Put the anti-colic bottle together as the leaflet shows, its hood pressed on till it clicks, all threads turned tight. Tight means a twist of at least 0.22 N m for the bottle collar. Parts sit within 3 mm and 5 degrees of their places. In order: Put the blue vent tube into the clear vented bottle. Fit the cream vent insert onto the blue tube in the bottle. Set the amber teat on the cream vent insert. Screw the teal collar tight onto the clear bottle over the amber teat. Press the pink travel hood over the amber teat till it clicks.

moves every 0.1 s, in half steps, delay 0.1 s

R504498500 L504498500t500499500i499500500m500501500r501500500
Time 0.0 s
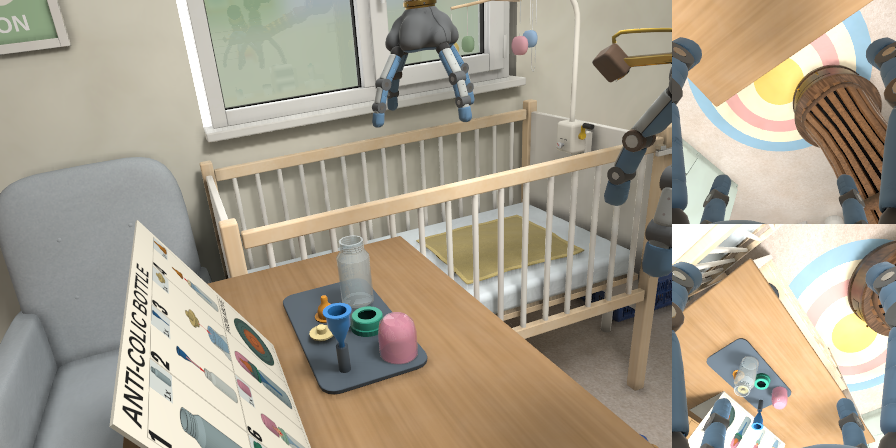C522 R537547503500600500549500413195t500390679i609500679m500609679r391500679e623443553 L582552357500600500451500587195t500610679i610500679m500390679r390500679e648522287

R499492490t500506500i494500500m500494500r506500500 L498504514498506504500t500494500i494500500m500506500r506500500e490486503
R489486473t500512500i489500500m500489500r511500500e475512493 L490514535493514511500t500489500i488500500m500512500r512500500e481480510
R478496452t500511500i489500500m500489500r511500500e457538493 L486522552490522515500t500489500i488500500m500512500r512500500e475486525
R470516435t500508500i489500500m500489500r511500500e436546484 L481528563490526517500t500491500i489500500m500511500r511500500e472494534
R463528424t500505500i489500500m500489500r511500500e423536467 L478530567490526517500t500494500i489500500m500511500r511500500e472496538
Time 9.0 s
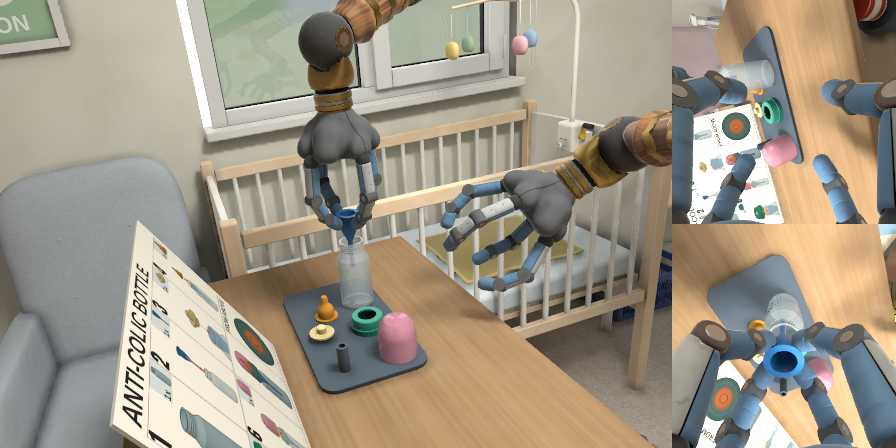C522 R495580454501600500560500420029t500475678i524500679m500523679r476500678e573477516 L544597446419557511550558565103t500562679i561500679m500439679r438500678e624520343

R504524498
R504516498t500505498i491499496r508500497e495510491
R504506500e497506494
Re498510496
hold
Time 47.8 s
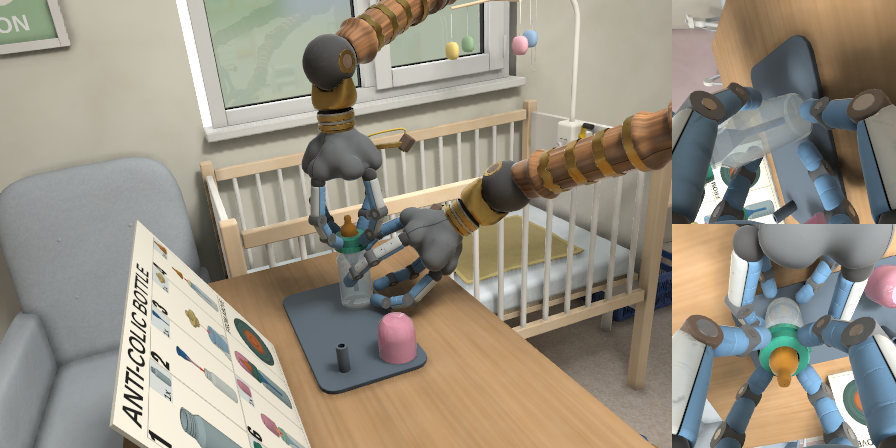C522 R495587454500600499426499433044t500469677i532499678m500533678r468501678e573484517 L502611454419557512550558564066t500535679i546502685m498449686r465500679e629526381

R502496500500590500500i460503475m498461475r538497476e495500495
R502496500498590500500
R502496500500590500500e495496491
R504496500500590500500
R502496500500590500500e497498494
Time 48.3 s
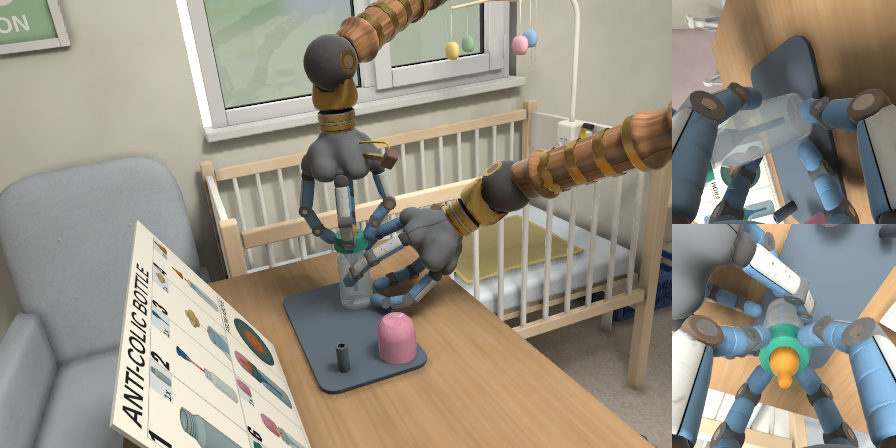C522 R495587454499600499401500514044t500469677i532500678m500533678r468500678e573481516 L502611454419557512550558564066t500535679i546502685m498449686r465500679e629525381

R502496500500590500500
R502496500500590500500e495500491
R504496500500590500500
R504496498500590500500e495496491
R502496500500590500500
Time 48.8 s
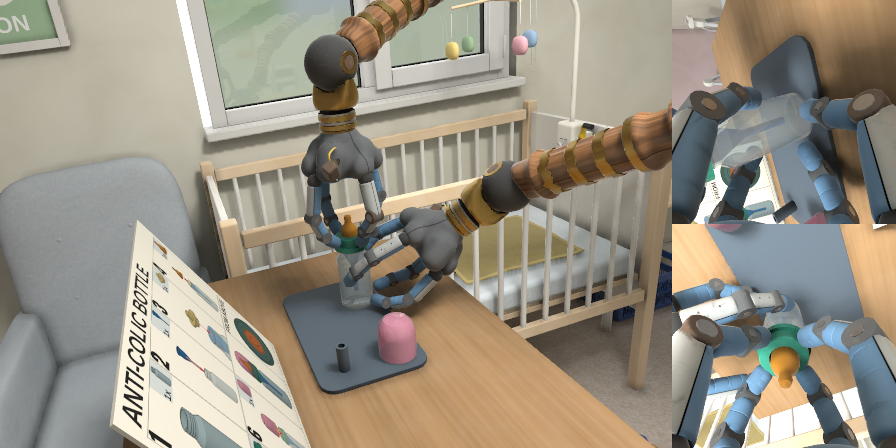C522 R495587454499600500447500585044t500469677i532500678m500533678r468500678e573480516 L502611454419557512550558564066t500535679i546502685m498449686r465500679e629526381

R504496500500590500500e497494492
R504494500500592500500
R502496500500592500500e495494489
R502496500500584500500
R504494500500570500500m500461476r539499476
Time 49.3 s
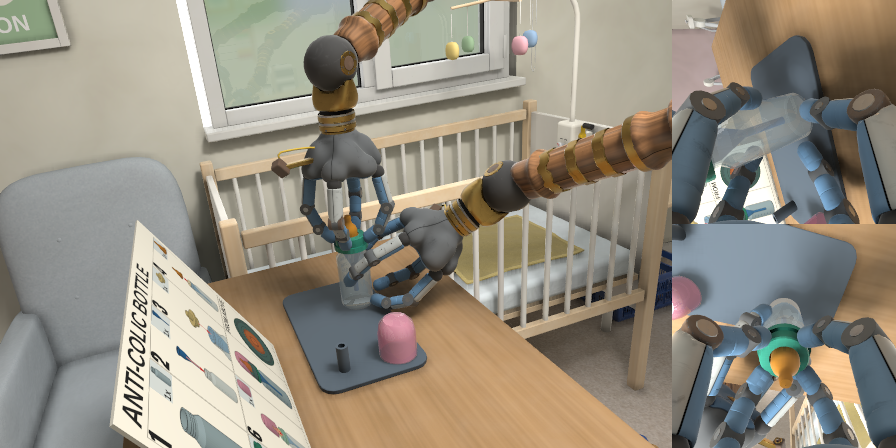C522 R495587455499600500532500595044t500469677i532500678m499533678r468500678e572476514 L502611454419557512550558564066t500535679i546502685m498449686r465500679e629525381

R504494500500544500500
hold
hold
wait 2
R504494498
R504492498
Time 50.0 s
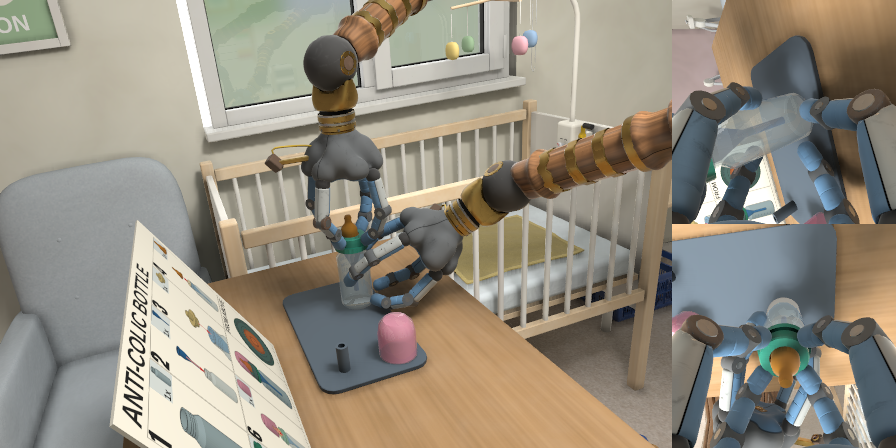C522 R495587455499600500556500583044t500469677i532500678m500533678r468501678e572476514 L502611454419557512550558564066t500535679i546502685m498449686r465500679e629525381

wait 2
Rt500516492i474501487m500475487r525499487
R504494500t500503499i495500499m500495499r505500499
Rt500499500i501500500m500501500r499500500
Rt500499500m500501500r499500500
Rt500499499i501501499m500501499r499500499
R502498502500496500500t500498499i501501499m500501499r498500499
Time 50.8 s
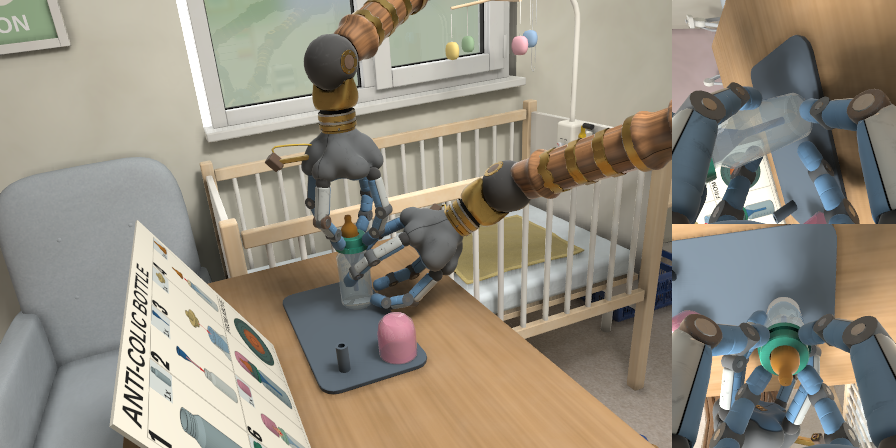C522 R495587454499600500556500583049t500466678i535500679m500535679r466501679e572476514 L502611454419557512550558564066t500535679i546502685m498449686r465500679e629525381

R502498502500474500500t500498499i502501499m500502499r497500499e495506493
R504498500500450500500t500498500r498500500
R504498500500428502500i501500500
R502498500500414502500i502500501m500501501r499500501e500516502
R502498500500410500500t500498501m500502501r498499501
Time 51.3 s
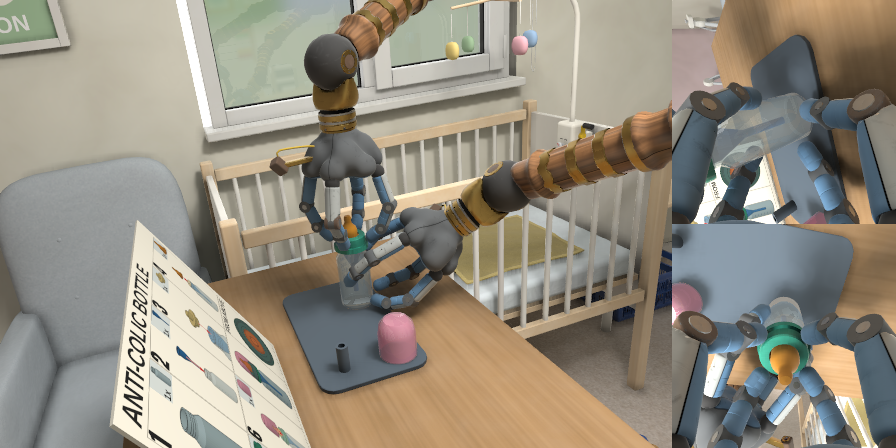C522 R495587455499600500523500597054t500463677i536501678m500537678r463501678e572477515 L502611454419557512550558564066t500535679i546502685m498449686r465500679e629526381

R504498500500410500500i502500501e498516498
R504498500500408500500t500498501
R502496500500408502500e498514498
R502498500500408502500
R502498500500410500500
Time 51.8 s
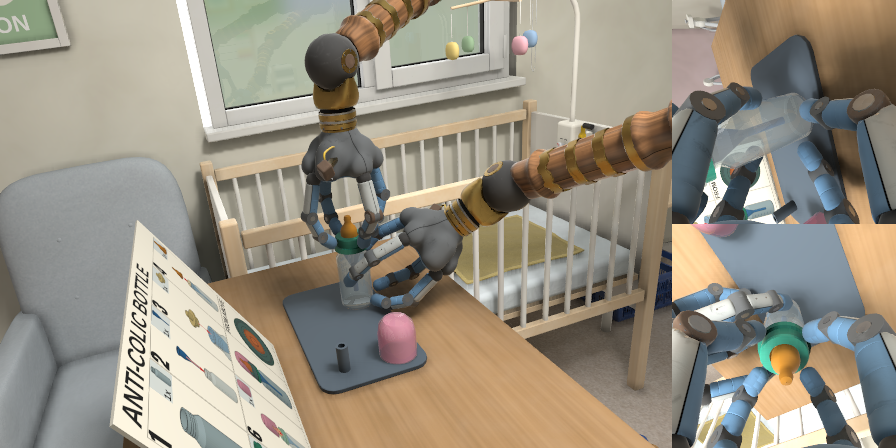C522 R495587455499600499439500579058t500461679i538501679m500539678r461500679e573479516 L502611454419557512550558564066t500535679i546502685m498449686r465500679e629525381

R504500500500424500500e498514496
R502498498500440500500
R502496498502466500500
R502498500500490500500
hold
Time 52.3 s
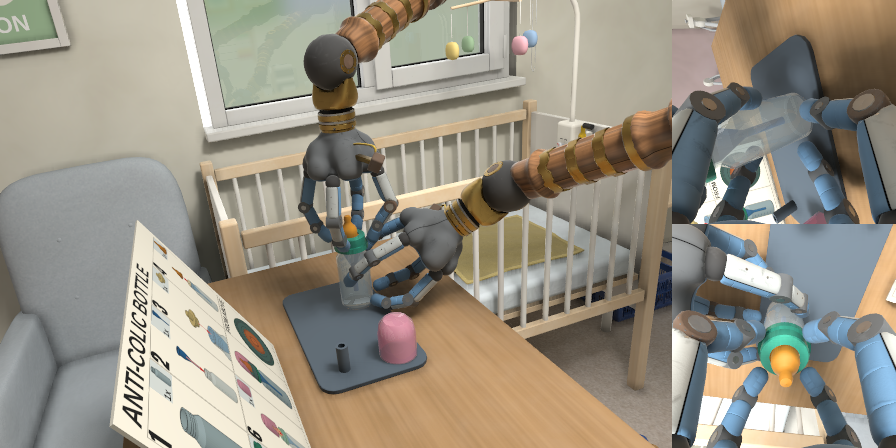C522 R495587455500600499404500527058t500461679i538501679m500539678r461500679e573481516 L502611454419557512550558564066t500535679i546502685m498449686r465500679e629525381

R504496500
Rt500502500i497499500m500498500r502500500
R502498498t500505500i495499500m500496500r505500500
R500498496i495500500
R500498496t500505500i494500500m500496500r505500500
